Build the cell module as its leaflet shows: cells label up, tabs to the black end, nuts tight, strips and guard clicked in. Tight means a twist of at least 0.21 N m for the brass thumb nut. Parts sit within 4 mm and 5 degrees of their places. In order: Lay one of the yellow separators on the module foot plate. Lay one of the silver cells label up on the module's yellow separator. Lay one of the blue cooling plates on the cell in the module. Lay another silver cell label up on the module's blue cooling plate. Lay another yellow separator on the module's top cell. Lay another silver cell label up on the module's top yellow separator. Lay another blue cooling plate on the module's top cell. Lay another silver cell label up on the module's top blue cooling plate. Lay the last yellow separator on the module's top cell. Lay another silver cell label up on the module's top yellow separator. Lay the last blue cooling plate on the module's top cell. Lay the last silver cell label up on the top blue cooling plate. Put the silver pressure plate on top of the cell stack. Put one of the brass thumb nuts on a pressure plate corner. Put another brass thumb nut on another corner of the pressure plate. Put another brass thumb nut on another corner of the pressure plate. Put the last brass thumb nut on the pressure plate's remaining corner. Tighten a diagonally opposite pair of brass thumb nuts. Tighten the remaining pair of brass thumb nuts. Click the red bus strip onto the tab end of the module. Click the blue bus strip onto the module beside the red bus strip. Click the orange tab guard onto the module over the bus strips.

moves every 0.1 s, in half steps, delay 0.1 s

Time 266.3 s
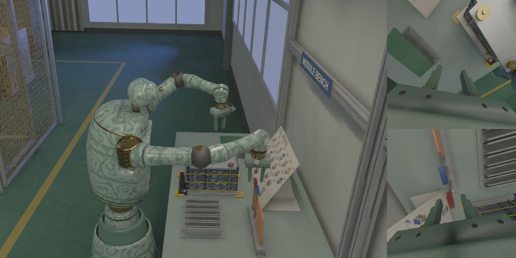C525 R577744624500600500400500500044e512694592 L539731743500600500427500431044e478673784

L467496548500424500500
L469496548500424502500
L469496546500428502500
L473496538500438500500
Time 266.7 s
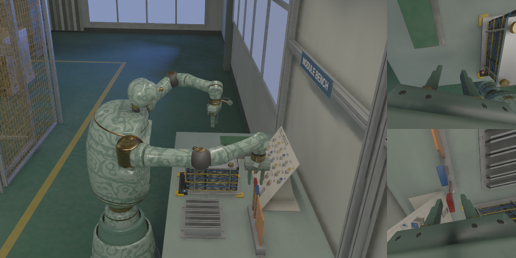C525 R577745624500600500400500501044e512695592 L532730754500600500477500403044e470675792

L480496529500452500500
L489498517500474502500
L496500504502492502500
hold
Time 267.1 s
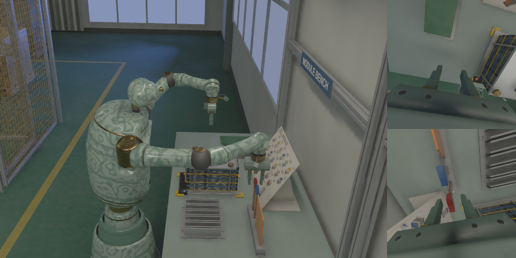C525 R577745624500600500400500501044e512695592 L529730758500600500500500400044e467677794

hold
R498498500500500500460
R498500500500500500460
R498500500500500500460
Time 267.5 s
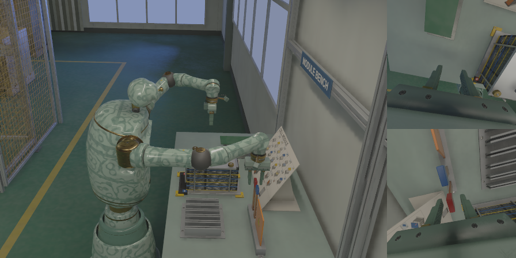C525 R577745624500600500400500501011e512695592 L529730758499600500500500400044e467676794

hold
R498494500
R498472500
R496446500
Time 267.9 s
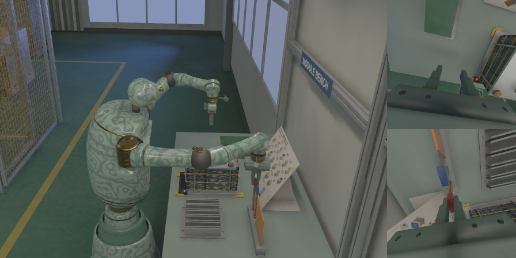C525 R577743624500600500400500500012e512693592 L530730758499600500500500400044e467676794

R486432503
R467436510500498500500
R433460520500494502500
R402480528500490502500e476504430
